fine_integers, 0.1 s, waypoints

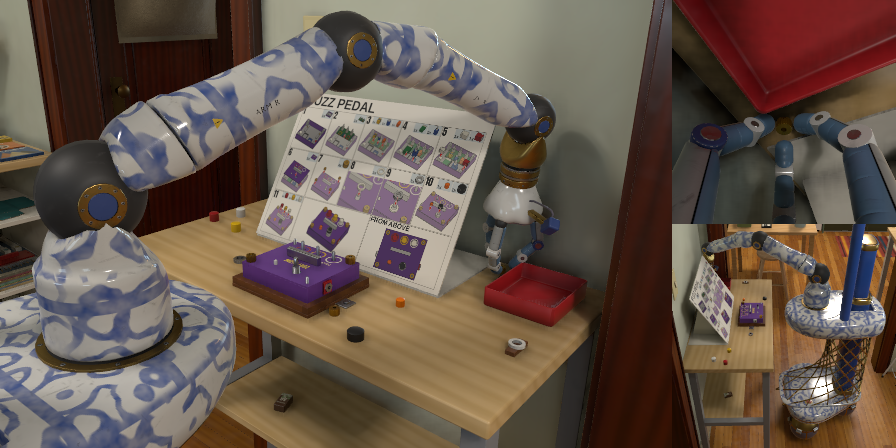R 655 -218 23, 12 13 -99, -51 86 5, 21, tips 0 -19 147, 16 10 147, -16 9 147. Base. Camera -272 -591 432, 74 58 -34, 62 -78 0
65548,-21757,2306,-7826,28890,1369,2133,0,-1853,14666,1644,965,14696,-1583,938,14693,0,0,0

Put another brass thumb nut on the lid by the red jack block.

65686,-21613,1578,-7610,28957,1345,2113,0,-1879,14695,1638,956,14700,-1655,914,14696,32,-29,0
